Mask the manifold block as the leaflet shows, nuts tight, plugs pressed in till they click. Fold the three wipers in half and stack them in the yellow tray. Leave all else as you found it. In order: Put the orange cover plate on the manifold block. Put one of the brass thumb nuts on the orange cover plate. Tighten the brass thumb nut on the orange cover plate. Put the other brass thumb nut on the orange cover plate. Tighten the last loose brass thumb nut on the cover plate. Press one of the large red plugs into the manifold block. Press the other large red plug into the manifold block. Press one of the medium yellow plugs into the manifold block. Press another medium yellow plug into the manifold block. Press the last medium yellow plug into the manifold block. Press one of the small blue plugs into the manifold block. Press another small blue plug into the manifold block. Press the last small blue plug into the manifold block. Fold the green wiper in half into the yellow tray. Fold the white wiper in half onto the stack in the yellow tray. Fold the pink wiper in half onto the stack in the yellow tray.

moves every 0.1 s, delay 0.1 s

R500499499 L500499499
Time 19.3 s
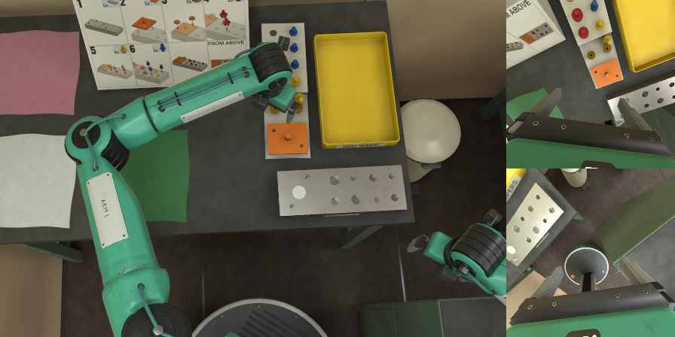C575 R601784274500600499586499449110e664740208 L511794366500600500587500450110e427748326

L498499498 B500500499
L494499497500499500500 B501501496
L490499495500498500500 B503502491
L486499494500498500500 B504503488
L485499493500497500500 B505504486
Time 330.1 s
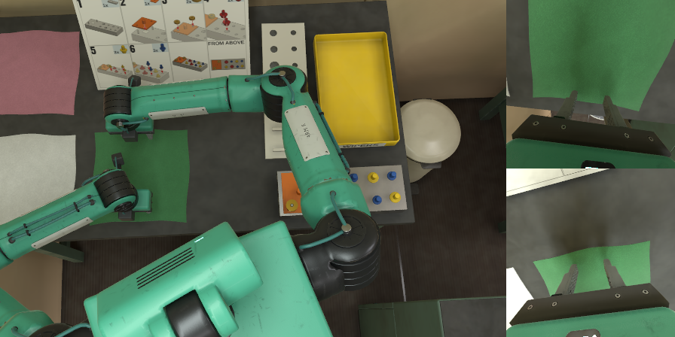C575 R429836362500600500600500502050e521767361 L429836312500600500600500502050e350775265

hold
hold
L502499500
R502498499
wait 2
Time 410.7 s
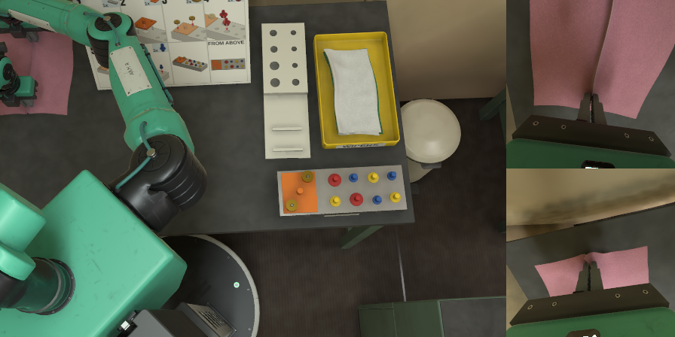C575 R350841436500600500600500501002e429762391 L349842386499600500600500503004e339760298

hold
hold
hold
hold
hold
L500503498
hold
L500502498
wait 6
R501499498 L501499498
R502495498499500500500 L502496498
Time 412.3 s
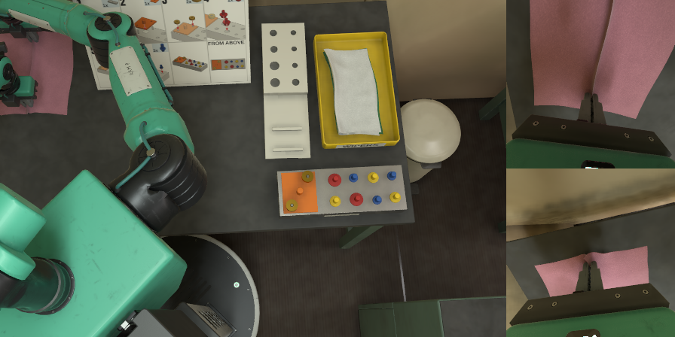C575 R350841436500600500600500501002e429762391 L349842386499600500600501503002e338760298

R503489498 L503490498
R505483498 L504483498
R506478498 L506478498
R507476498 L507476498
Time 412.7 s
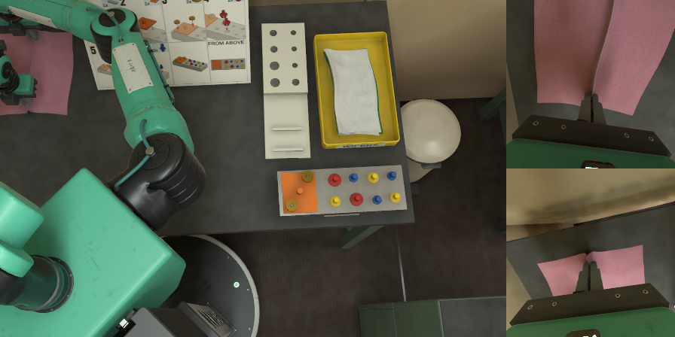C575 R351836436500600500600500502002e433760394 L350837386499600500600501503002e336758297

R506475498 L506476498
R506476498 L506476499
R506476498 L506476499
R507475498 L506476498e499488505
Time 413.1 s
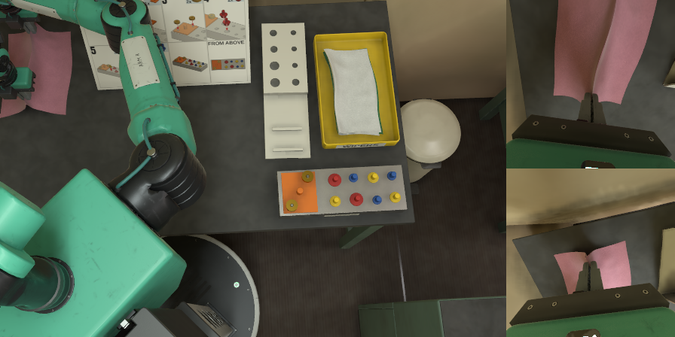C575 R354826436500600500600500502002e439756397 L353827387500600500600500503002e333753297

R506475498 L506476498e499486505
R507476499 L506476499
R506476498 L506476499500501499500
R506476498 L506476498
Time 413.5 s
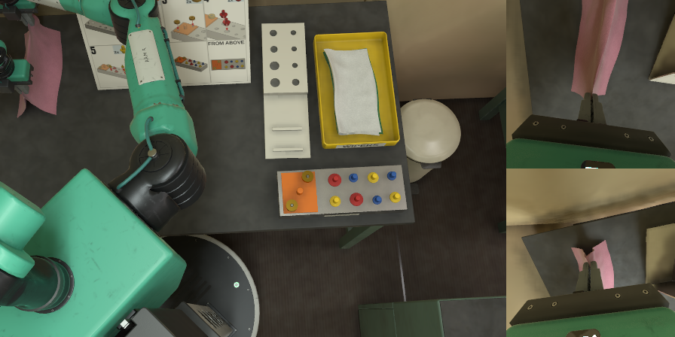C575 R357816436500600500600500502002e444752400 L356817387500600500600500502002e331747298

R506476498 L507476498
R507476499 L506476499
R507476499 L506476499
R506476498 L506476498
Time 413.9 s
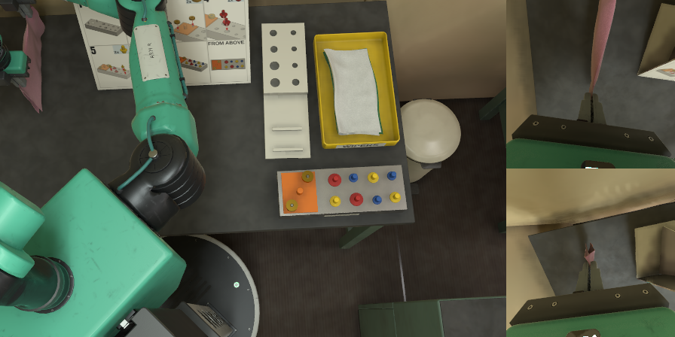C575 R360805435500600500600500502002e447747402 L359806387500600500600500502002e330743298

R506475498 L506476498
R506475498 L506476499
R506476498 L506476499e504487505
R506476499 L506477498e503484505
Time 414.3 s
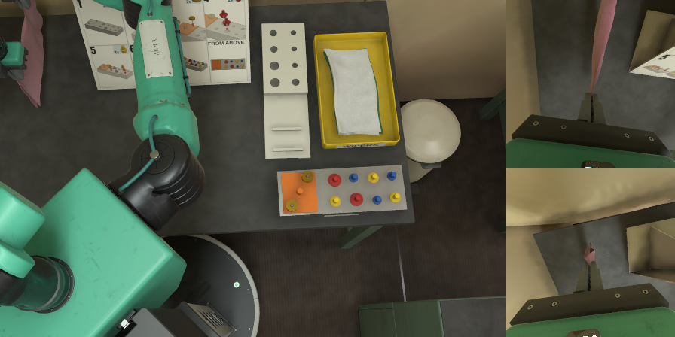C575 R362795435500600500600500502002e450743403 L361796387500600500600500502002e330737299

R506479499 L506479498e504488505
R505482498 L505482499
R503486498 L503487499
R502491498500500499500 L502491498
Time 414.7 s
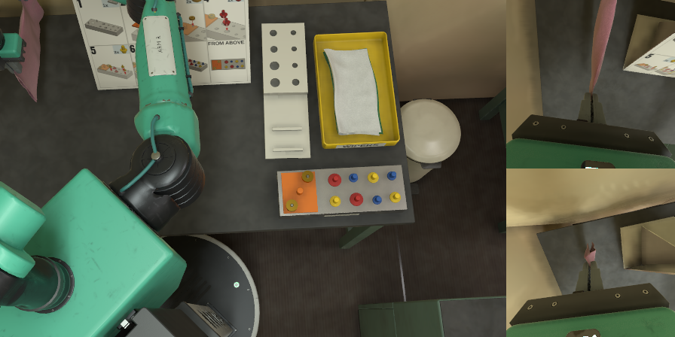C575 R365787435500600500600500502002e452740404 L364788387501600500600499502002e330733300

hold
R500498498
hold
hold
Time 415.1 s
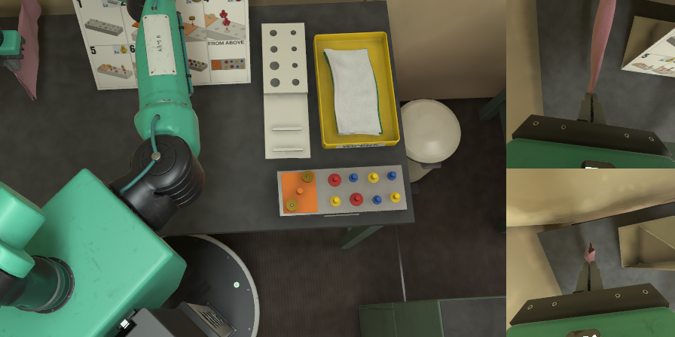C575 R365785435501600499600499502002e452740404 L364786387501600500600499502002e330733300

hold
hold
hold
hold
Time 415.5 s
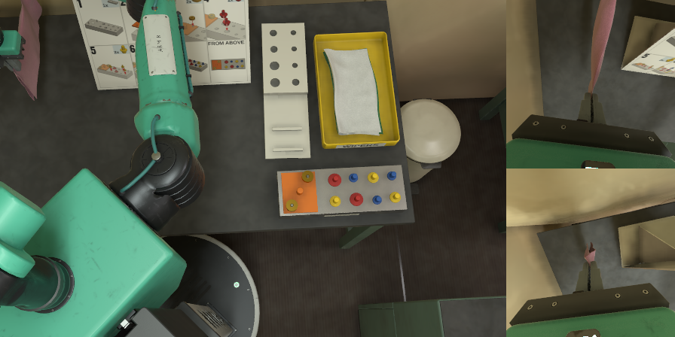C575 R365785435501600499600499502002e452740404 L364786387501600500600499502002e330733300

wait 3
B497502499
B489508498
B478517496
B468525494
